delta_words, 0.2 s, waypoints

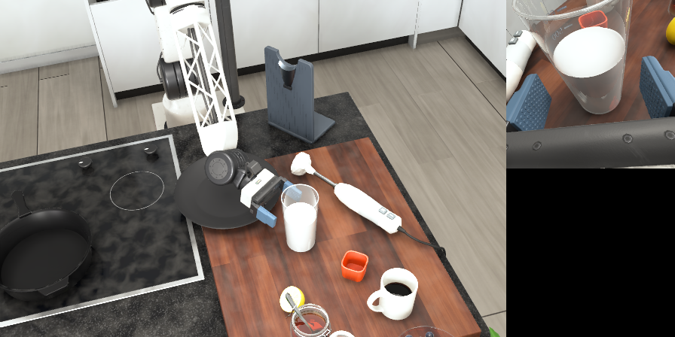R 0 1153 1048, 76 20 -62, -64 0 -77, 94. Camera 1283, -5 69 72, 100 7 0

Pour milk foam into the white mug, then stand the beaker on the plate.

R right 20 down 11 near 17 tipaway 0
